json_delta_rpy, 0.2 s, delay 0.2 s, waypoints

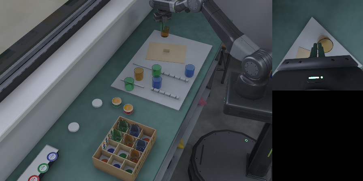R 629 -476 893, 0 0 -100, -81 -58 0, 4. Base. Camera 311 1194 2066, 20 -66 -72, -96 -28 -1

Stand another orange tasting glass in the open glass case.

{"arm": {"position": {"x": -2.8, "y": 9.6, "z": 70.0}, "rotation": {"roll": 0.0, "pitch": 0.2, "yaw": 0.3}, "grip": 0.00}, "base": {"forward": 0.2, "left": 0.4, "turn_left": 0.0}}
